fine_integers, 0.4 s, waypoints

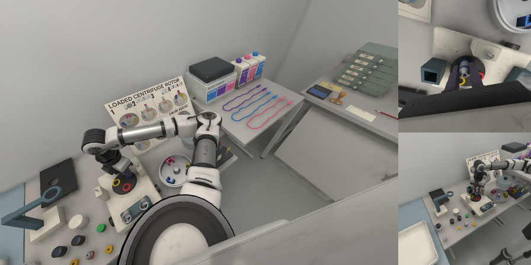R 575 203 879, 0 0 -100, -64 -77 0, 23. Base. Head -17 50. Camera 243 -23 1449, 61 -19 -77, -30 -95 0
57468,20343,87939,29532,-10641,-18,2269,0,0,0,-3019,8797

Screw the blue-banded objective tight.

57467,20342,87940,29492,-10810,-18,4442,-6,1,-3,-3000,8797
